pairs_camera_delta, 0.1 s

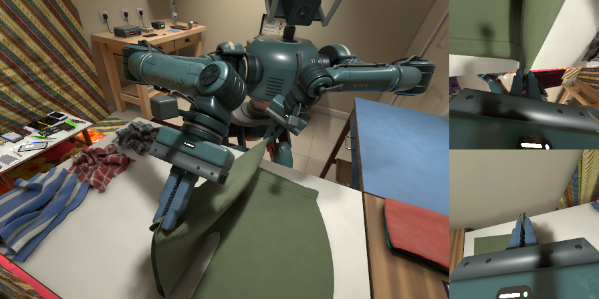R -83 97 300, -38 92 -11, -89 -33 31, 5. L 136 -36 642, -36 60 71, -77 -62 13, 8. Base. Camera 1275, 7 -78 -62

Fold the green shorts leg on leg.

R: position x=-36 y=-14 z=+12 rotation rx=-0.1 ry=+1.6 rz=+1.2 grip=+2 | L: position x=-25 y=-8 z=+8 rotation rx=-0.1 ry=+1.2 rz=+0.9 grip=-3 | base forward=+10 left=+10 turn_left=+1.5
